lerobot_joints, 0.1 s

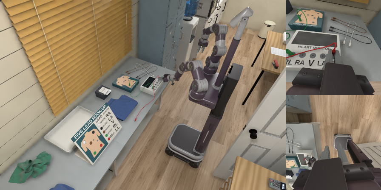R joints 55 -17 37 106 0 51 23, 229 -426 1179, 3 -3 -100, -98 -21 -2, 28. L joints -46 55 59 43 -125 44 157, 526 -116 890, 86 -7 -51, -9 -100 -1, 11. Torso joints 822. Base. Camera -66 1430 2253, 32 -63 -70, -87 -49 4
{"right_j1.pos": 54.8, "right_j2.pos": -16.9, "right_j3.pos": 37.0, "right_j4.pos": 106.1, "right_j5.pos": 0.5, "right_j6.pos": 51.3, "right_j7.pos": 22.9, "right_grip.pos": 30, "left_j1.pos": -46.3, "left_j2.pos": 54.7, "left_j3.pos": 59.5, "left_j4.pos": 42.9, "left_j5.pos": -124.6, "left_j6.pos": 43.9, "left_j7.pos": 157.3, "left_grip.pos": 11, "t1.pos": 822.4, "forward.pos": 0.0, "left.pos": 0.0, "turn_left.pos": 0.0}

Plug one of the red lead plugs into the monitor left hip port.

{"right_j1.pos": 54.8, "right_j2.pos": -16.8, "right_j3.pos": 37.0, "right_j4.pos": 106.1, "right_j5.pos": 0.5, "right_j6.pos": 51.2, "right_j7.pos": 22.9, "right_grip.pos": 30, "left_j1.pos": -46.3, "left_j2.pos": 56.0, "left_j3.pos": 59.3, "left_j4.pos": 42.0, "left_j5.pos": -124.9, "left_j6.pos": 43.9, "left_j7.pos": 157.5, "left_grip.pos": 0, "t1.pos": 822.6, "forward.pos": 0.0, "left.pos": -0.1, "turn_left.pos": 0.0}
